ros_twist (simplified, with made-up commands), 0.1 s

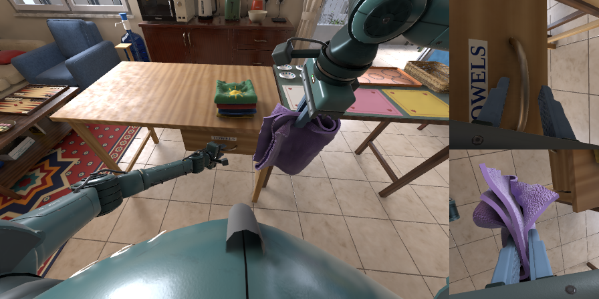R 416 -133 1043, 27 5 -96, 96 2 27, 11. L 634 64 676, 78 -40 -48, -43 22 -88, 36. Base. Head 5 48. Camera 108 7 1270, 67 6 -74, 9 -100 0

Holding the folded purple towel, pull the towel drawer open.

right_twist: {linear: {x: 0.000, y: 0.000, z: 0.000}, angular: {x: 0.00, y: 0.00, z: 0.00}}
right_gripper: {position: 0.006}
left_twist: {linear: {x: 0.023, y: -0.013, z: -0.016}, angular: {x: 0.00, y: 0.00, z: 0.00}}
left_gripper: {position: 0.036}
cmd_vel: {linear: {x: 0.000, y: 0.000}, angular: {z: 0.00}}
head: {pan: 0.00, tilt: 0.00}
